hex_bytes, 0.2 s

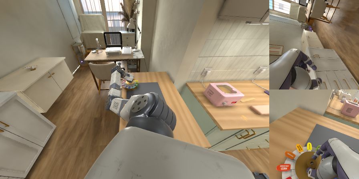R -47 558 756, 1 93 38, 100 -3 6, 12, tips 15 28 124, 15 65 125, 7 44 62, -10 42 56, -22 41 51. L -511 316 -281, -57 82 2, 6 6 -100, 12, tips 15 -28 125, 16 -66 126, 7 -43 74, -10 -40 66, -22 -39 59. Base. Head -73 42. Camera 640, 0 67 74, 100 0 0

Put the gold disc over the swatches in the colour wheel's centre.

7E97FD841800800800FFF800800800800800800800800800800800800800800800800800800800800800E10800800800800800800800800800800800800800800800800800800800800
